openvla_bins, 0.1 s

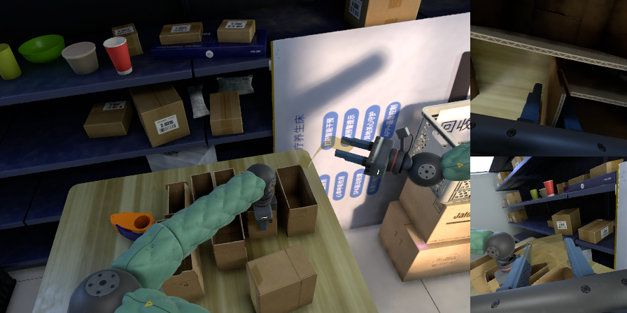R 297 -26 919, -87 -28 41, 49 -63 60, 48. L 87 212 1060, 9 72 69, -11 -68 72, 22. Camera 979, -9 -72 -69

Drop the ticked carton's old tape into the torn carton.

128 128 127 128 128 128 87 129 127 127 128 128 128 50
